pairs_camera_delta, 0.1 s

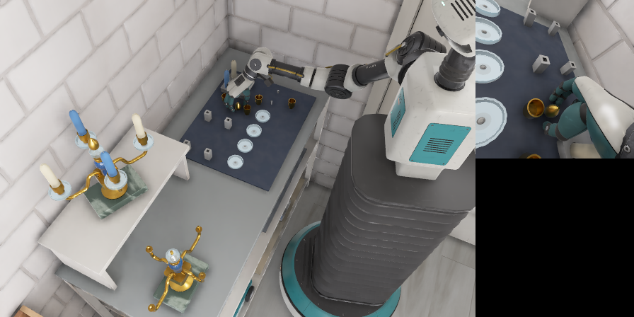R 2 -215 1679, 1 57 82, -91 35 -24, 41, tips 15 19 124, 24 75 125, 6 75 125, -10 40 66, -21 39 60. Base. Camera 1272, -1 -58 -82

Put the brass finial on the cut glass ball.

position x=+0 y=+0 z=+0 grip=-10 thumb thumb_x=+0 thumb_y=+5 thumb_z=+0 index index_x=+0 index_y=-5 index_z=+0 middle middle_x=+0 middle_y=-5 middle_z=+0 ring ring_x=+0 ring_y=+0 ring_z=+0 little little_x=+0 little_y=+0 little_z=+0 | base forward=+0 left=+0 turn_left=+0.0
